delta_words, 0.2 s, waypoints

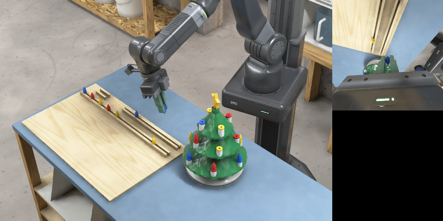R -63 1155 1452, 23 97 -10, 40 0 91, 12. Base. Camera 1298, -3 63 78, 100 4 0

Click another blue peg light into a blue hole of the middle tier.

R right 28 up 34 near 21 tipnear 1 cw 8 tipright 2 close 12 B500500500
